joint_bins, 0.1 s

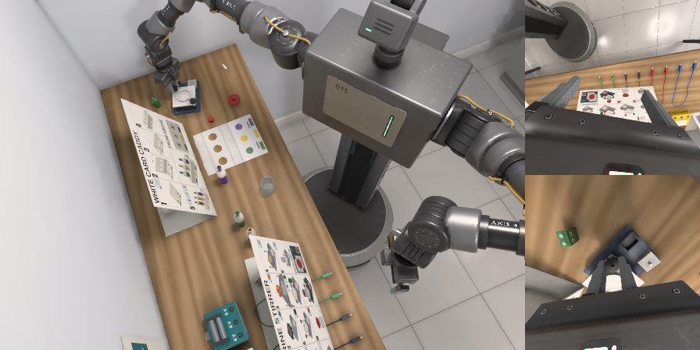R joints 74 103 -116 82 -48 9 -26, 159 -751 69, 0 0 -100, -99 -13 0, 22. L joints 132 37 -123 134 -64 19 125, 399 259 327, 0 0 -100, 83 55 0, 110. Torso joints 854. Base. Camera 719 159 1338, -31 -28 -91, -57 82 -6

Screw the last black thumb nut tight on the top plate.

130 129 127 129 127 127 149 29 128 128 128 128 128 128 128 255 128 128 128 128
